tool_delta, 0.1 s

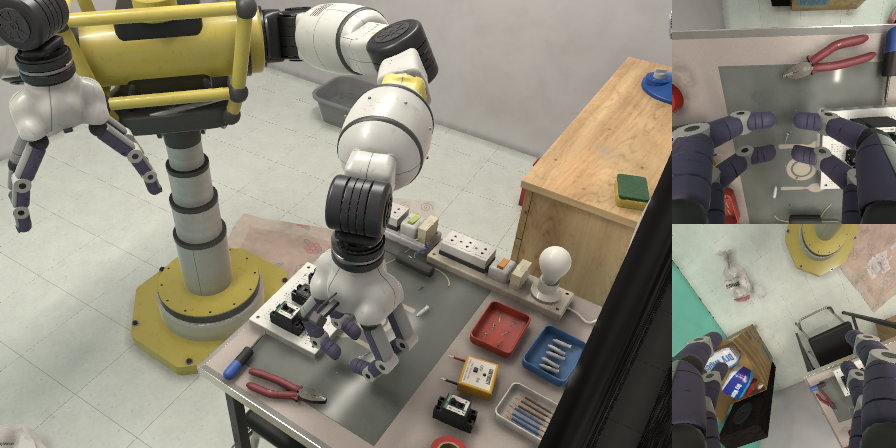R -464 694 945, 0 100 0, 88 0 47, 202, tips 29 -117 235, 29 116 235, -29 116 235, -29 -116 235. L 30 906 742, 0 100 0, -78 0 62, 24, tips 29 25 210, 29 -25 210, -29 -25 210, -29 25 210. Camera 956, 0 63 78, 100 1 0

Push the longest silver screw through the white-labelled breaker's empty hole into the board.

Rt500500500i500500500m500500500r500500500 L500500508500500500501t500500500i500500500m500500500r500500500
